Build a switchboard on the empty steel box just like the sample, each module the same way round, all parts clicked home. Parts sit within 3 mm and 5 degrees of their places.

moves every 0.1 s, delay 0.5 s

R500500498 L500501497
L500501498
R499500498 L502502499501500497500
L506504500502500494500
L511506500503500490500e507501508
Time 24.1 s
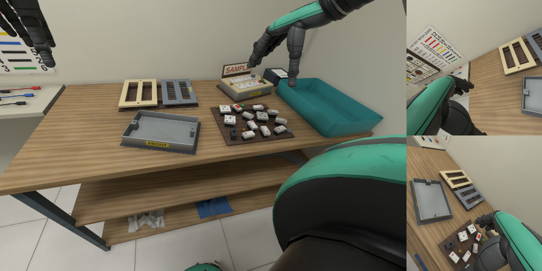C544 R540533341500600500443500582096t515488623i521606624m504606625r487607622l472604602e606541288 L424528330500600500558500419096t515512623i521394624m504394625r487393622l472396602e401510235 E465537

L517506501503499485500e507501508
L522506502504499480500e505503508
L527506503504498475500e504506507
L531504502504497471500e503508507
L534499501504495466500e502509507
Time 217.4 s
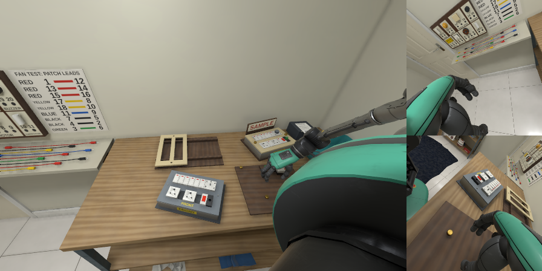C538 R576634353502600502400502497055t515511624i524582625m506582625r490540566l478539559e600521301 L333564232501600500559500419055t515488624i524419626m506418625r490460566l479461560e401521143 E465537

R534503495499516500500
R528505495500514501500
R522511496500510500500
R516516497500507500500
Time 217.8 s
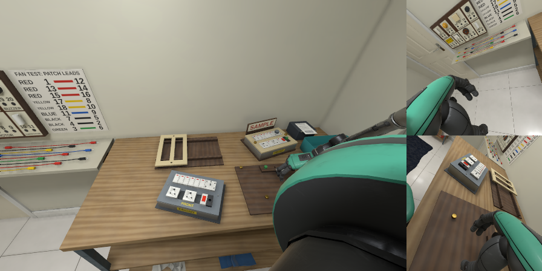C538 R593635352500600500403500526055t515511624i524582625m506582625r490540566l478539559e602521299 L333564232501600500559500419055t515488624i524419626m506418625r490460566l479461560e402521143 E465537

R509519497500504500500
R504516498500502500500
R501510498
R500504498
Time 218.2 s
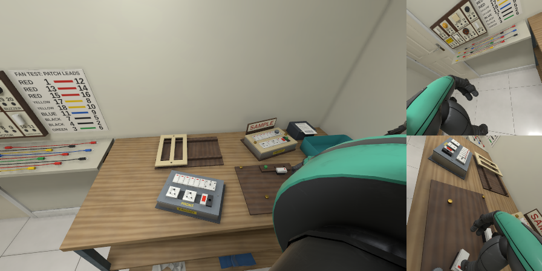C538 R608636350499600500413500550055t515511624i524582625m506582625r490540566l478539559e603524298 L333564232501600500559500419055t515488624i524419626m506418625r490460566l479461560e402521143 E465537

hold
hold
R501501498
R501502498
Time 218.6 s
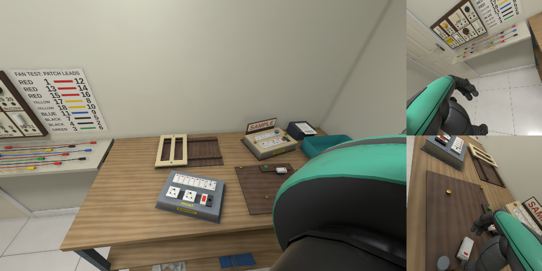C538 R611642350499600499416499554055t515511624i524582625m506582625r490540566l478539559e603529299 L333564232501600500559500419055t515488624i524419626m506418625r490460566l479461560e401521143 E465537

R501509499
R501515499501499499500
R500516499
R501512499
R500508498
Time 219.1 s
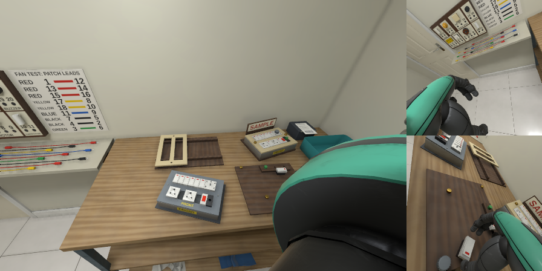C538 R611642350499600499416500554055t515511624i524582625m506582625r490540566l478539559e603529299 L333564232501600500559500419055t515488624i524419626m506418625r490460566l479461560e402521143 E465537

R500505498
hold
R501501498
hold
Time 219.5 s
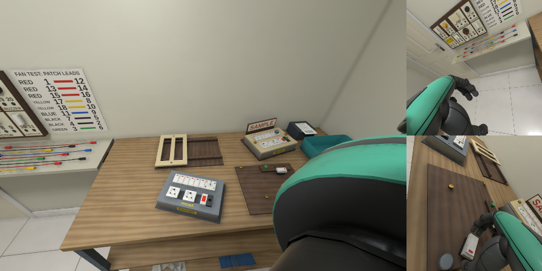C538 R611647351500600500415500553055t515511624i524582625m506582625r490540566l478539559e603533299 L333564232501600500559500419055t515488624i524419626m506418625r490460566l479461560e401521143 E465537

hold
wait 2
R500501497
hold
hold
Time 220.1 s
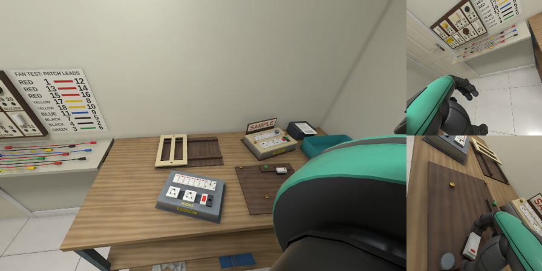C538 R611649351500600500415500553055t515511624i524582625m506582625r490540566l478539559e603535299 L333564232501600500559500419055t515488624i524419626m506418625r490460566l479461560e402521143 E465537

hold
Rt500506500i500494500m500494500
Rt500511500i500490500m500489500
Rt500505500i500498500m500498500r500500499
Rt500499500i500499500m500499500r500499500
Rt500501500i500498500m500498500
Rt501507499i500494499m500494499r500500498l501501499
Rt501512498i500493499m500493498r500500497l501501497
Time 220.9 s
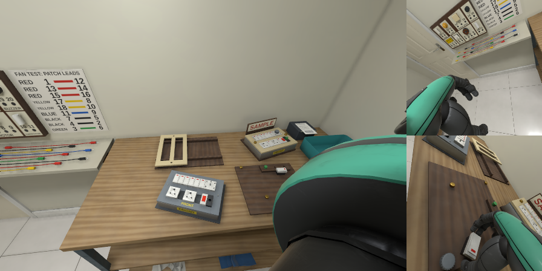C538 R611649350500600500415500553050t515514624i524579626m506579625r490540566l478539559e603535299 L333564232501600500559500419055t515488624i524419626m506418625r490460566l479461560e402521143 E465537

Rr500500497
Rt500512498i499494499m500494498r500500497l501500497
Rm500494499r500500497
Rr500500497l500500498
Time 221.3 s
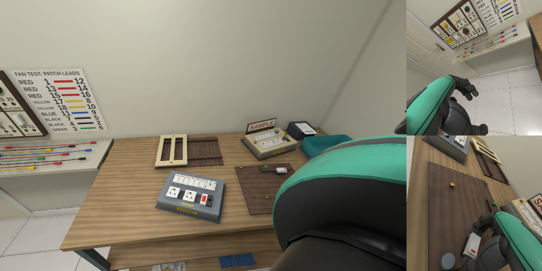C538 R611649350500600500415500553043t515517624i524575626m506575626r490540566l478539559e603535299 L333564232501600500559500419055t515488624i524419626m506418625r490460566l479461560e402521143 E465537

Rr500500497l500500498e502502497
hold
Rt501511498r500501497l500501498
Re502504498
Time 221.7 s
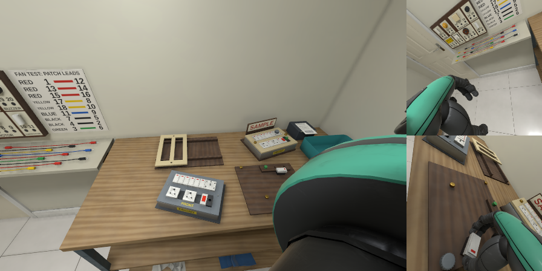C538 R611649350500600500415500553040t515518624i524574625m506574625r490540562l479539556e603535299 L333564232501600500559500419055t515488624i524419626m506418625r490460566l479461560e402521143 E465537

R500497498
R500489499
R501478498r499501499l500501499
R501472499
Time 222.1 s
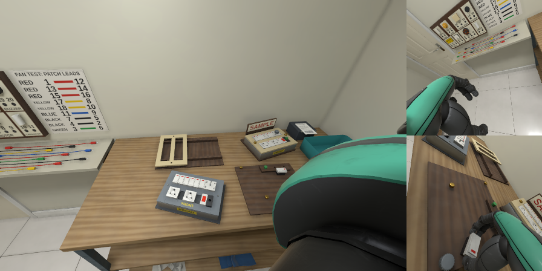C538 R611649350500600500415500553040t515518624i523574625m506574625r490540559l479539553e604535298 L333564232501600500559500419055t515488624i524419626m506418625r490460566l479461560e401521143 E465537

R499471498500499500500e504480491
R495475498500498500500r500502499
R489481498500495501500
R483489497500492501500
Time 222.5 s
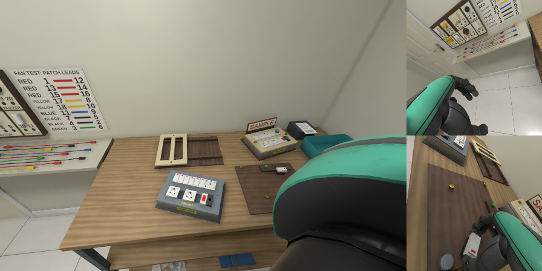C538 R611643350500600500416500553040t515518624i523574625m506574625r490541557l478541552e605530296 L333563232501600500559500419055t515488624i524419626m506418625r490460566l479461560e401521143 E465537

R476494497500490500500
R470498496499487500500
R462500495499484500500
R456500494500482501500
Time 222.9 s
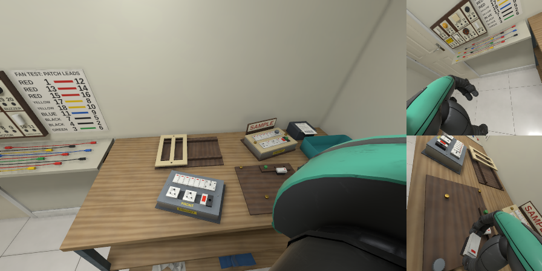C538 R609633350501600500414500551040t515518624i523574625m506574625r490543556l478541551e607522292 L333564232501600500559500419055t515488624i524419626m506418625r490460566l479461560e401521143 E465537

R453499494500481501500
R453500494500480501500
R452500494500480500500
R452500494500480500500
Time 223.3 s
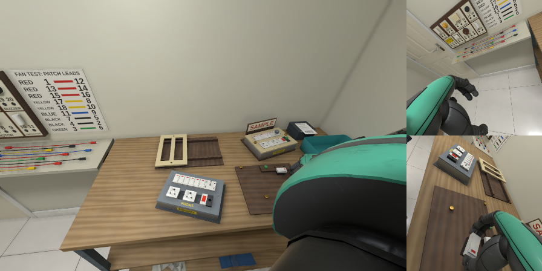C538 R599632349501600500407501538040t515518624i523574625m506574625r490543556l478541551e606519291 L333564232501600500559499419055t515488624i524419626m506418625r490460566l479461560e401521143 E465537

R452499494500480500500
R453499494500480501500
R453499494500480501500
R453499493500480501500
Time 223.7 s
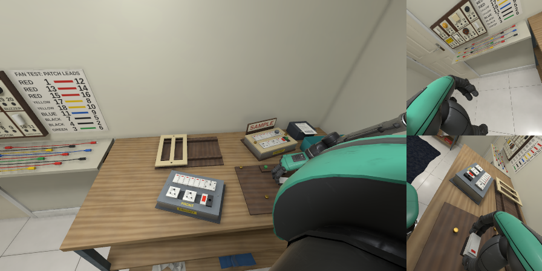C538 R577631347501600500400501507040t515518624i523574625m506574625r490543556l478541551e604518294 L333564232501600500559500419055t515488624i524419626m506418625r490460566l479461560e402521143 E465537

R453499494500480500500
R453499494500479500500
R453499494500480500500
R454499494500480501500
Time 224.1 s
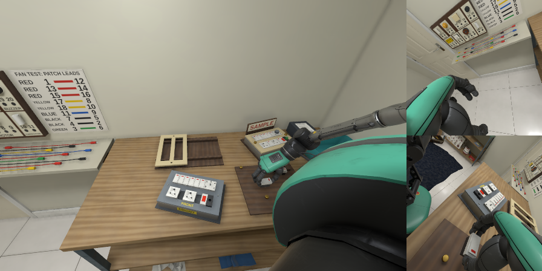C538 R556631346501600500402501479040t515518624i523574625m506574625r490543556l478541551e603522298 L333564232501600500559500419055t515488624i524419626m506418625r490460566l479461560e402521143 E465537

R453499495500480501500e479564515
R453499495501480500500e470563517
R451498495501480500500e461558519
R452499494500480500500
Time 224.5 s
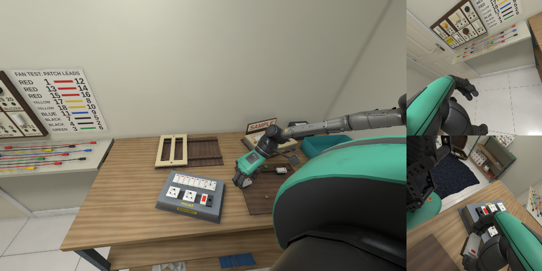C538 R536631344501600500412501452040t515518624i523574625m506574625r490543556l478541551e601535303 L333564232501600500559499419055t515488624i524419626m506418625r490460566l479461560e402521143 E465537

R452499495500480500500
R453500494501480500500
R453499495501480501500
R455499495501481501500
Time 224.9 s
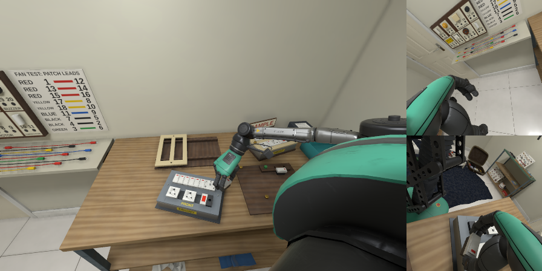C538 R519630342501600500427501432040t515518624i523574625m506574625r490543556l478541551e596550306 L333564232501600500559500419055t515488624i524419626m506418625r490460566l479461560e401521143 E465537

R460499495500483500500
R467500495500486500500
R474504496501489500500
R480510496501492500500
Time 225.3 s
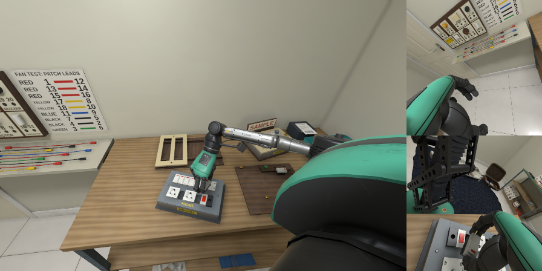C538 R496630340500600500452500412040t515518624i523574625m506574625r490543556l478541551e574569315 L333564232501600500559499419055t515488624i524419626m506418625r490460566l479461560e402521143 E465537

R487514497500495500500
R494515498500497501500
R499511498
hold
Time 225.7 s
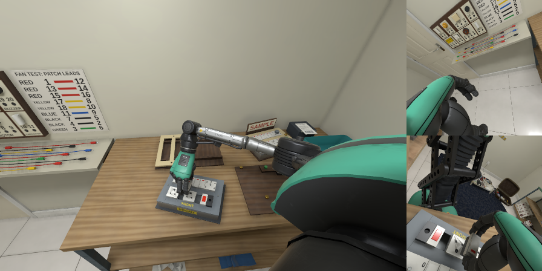C538 R483630339500600500470500405040t515518624i523574625m506574625r490543556l478541551e560572318 L333564232501600500559499419055t515488624i524419626m506418625r490460566l479461560e402521143 E465537

R502501498
hold
hold
hold
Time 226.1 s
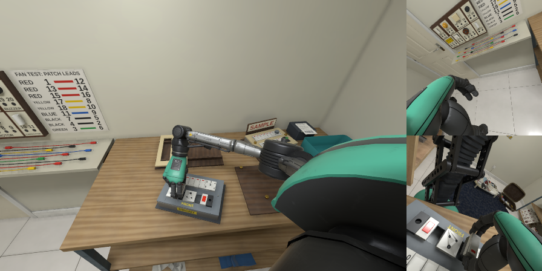C538 R477635339500600500477500403040t515518624i523574625m506574625r490543556l478541551e551575318 L333564232501600500559499419055t515488624i524419626m506418625r490460566l479461560e402521143 E465537

hold
R502500500
hold
R501500499
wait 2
R501502499
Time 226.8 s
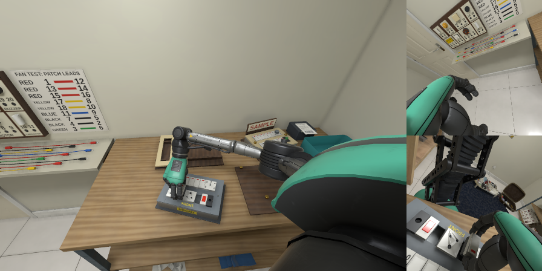C538 R478636339500600500477500403040t515518624i523574625m506574625r490543556l478541551e551575318 L333564232501600500559500419055t515488624i524419626m506418625r490460566l479461560e402521143 E465537

R501504499
R501508499
R501511499
R501513498
R501512498
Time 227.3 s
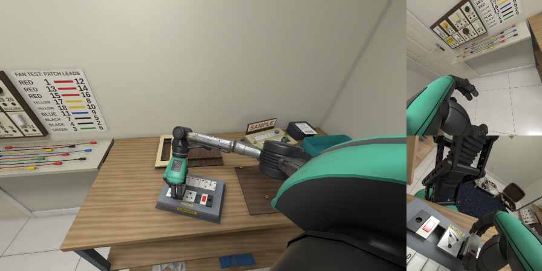C538 R478636339500600500477500403040t515518624i523574625m506574625r490543556l478541551e551575318 L333564232501600500559500419055t515488624i524419626m506418625r490460566l479461560e402521143 E465537

R501512498
R502511498
R502508498
hold
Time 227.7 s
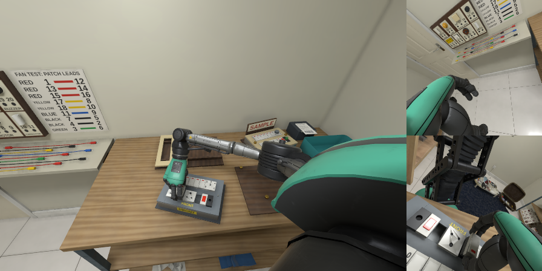C538 R477639339500600500477500403040t515518624i523574625m506574625r490543556l478541551e549576318 L333564232501600500559500419055t515488624i524419626m506418625r490460566l479461560e402521143 E465537

hold
Rt501509499i500496500m499496499
Rt500503500i500499500m500499500
Rt500499500i500501500m500501500
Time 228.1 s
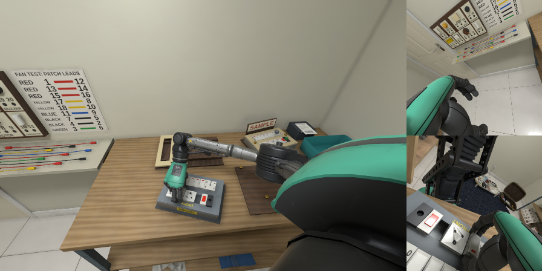C538 R477643339500600500477500403040t515518624i523574625m506574625r490543556l478541551e549577317 L333564232501600500559500419055t515488624i524419626m506418625r490460566l479461560e402521143 E465537

Rt500499500i500502500
Rt500498500i500502500m500502500
Rt500498500i500503500m500503500
Rt500495500i500507500m500507500r500499501l500499501
Rt500494500i500508500m500508500r500499502l501498503
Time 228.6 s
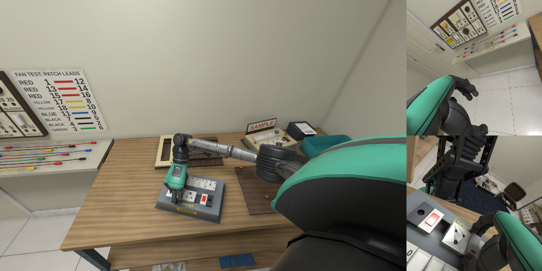C538 R477644339500600500477500403042t515517624i524574625m506574625r490543556l478541551e548577317 L333564232501600500559500419055t515488624i524419626m506418625r490460566l479461560e402521143 E465537

Rt500494500i500508500m500507500r500498506l501498505
Rt500495500i500506500m500505500r500499504
R501499498
R501484498502500499500m500502501r500498503l500500502
R502470500504500499500t500501501i500499501m500500501r500498503
R504473511508500498500t500503500i500497500m500497500r500499503l500500502
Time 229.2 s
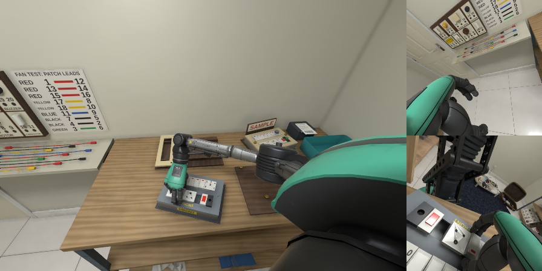C538 R477644339500600500477500403051t515513624i524579625m506580625r490542557l478540552e548577317 L333564232501600500559500419055t515488624i524419626m506418625r490460566l479461560e402521143 E465537

R506488521511500497500m500497500l500500502
R505502519509500497500r500501501
R504510510506500498500t500501500r500501501
R502513502r500501501l501500501
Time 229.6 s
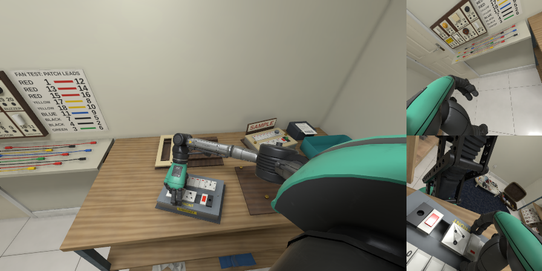C538 R477639339501600502477502403061t515509624i524585625m506585625r490540563l479539557e551575318 L333564232501600500559499419055t515488624i524419626m506418625r490460566l479461560e402521143 E465537

R501513499
R502514498r500500501
R502516498
R502514499i500501501
